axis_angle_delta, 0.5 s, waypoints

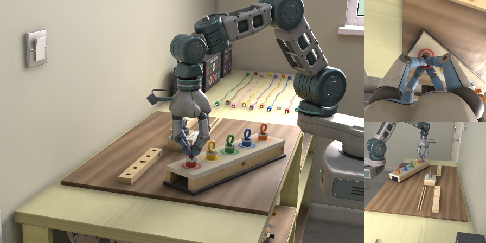R 503 226 119, -6 -3 -100, -54 -84 6, 7, tips 0 -12 157, 15 0 156, 0 13 157, -15 0 157. Base. Camera 112 1625 614, 27 -92 -28, -96 -29 3

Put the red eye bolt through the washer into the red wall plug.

position: 0.0 -0.3 -0.1; rotation: 0.28 -0.45 0.85 3.2; gripper: 1.1; thumb: 0.0 -0.3 0.0; index: 0.3 0.0 0.0; middle: 0.0 0.3 0.0; ring: -0.3 0.0 0.0
base: 0.0 0.0 0.0
